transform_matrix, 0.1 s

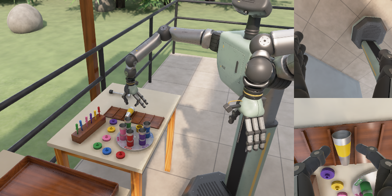R 568 -403 83, -1 0 -100, -82 57 0, 45, tips 0 -32 145, 23 102 129, 0 31 147, -23 102 129. L 336 448 438, 0 0 -100, 0 -100 0, 126, tips 0 76 145, 23 -74 147, 0 -74 147, -23 -74 147. Base. Camera 834 1042 974, -22 -84 -50, -97 24 1
right matrix: -0.575 -0.818 -0.007 0.568 -0.818 0.575 -0.004 -0.403 0.007 0.004 -1.000 0.083; gripper: 0.045; thumb: 0.000 -0.032 0.145; index: 0.023 0.102 0.129; middle: 0.000 0.031 0.147; ring: -0.023 0.102 0.129
left matrix: 1.000 0.000 -0.002 0.336 0.000 -1.000 -0.001 0.448 -0.002 0.001 -1.000 0.438; gripper: 0.126; thumb: 0.000 0.076 0.145; index: 0.023 -0.074 0.147; middle: 0.000 -0.074 0.147; ring: -0.023 -0.074 0.147
base: 0.000 0.000 0.000

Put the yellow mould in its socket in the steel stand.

right matrix: -0.568 -0.823 -0.008 0.569 -0.823 0.568 -0.004 -0.402 0.008 0.004 -1.000 0.078; thumb: 0.000 -0.033 0.145; index: 0.023 0.103 0.129; ring: -0.023 0.103 0.129
left matrix: 1.000 0.000 -0.002 0.336 0.000 -1.000 -0.002 0.448 -0.002 0.002 -1.000 0.438
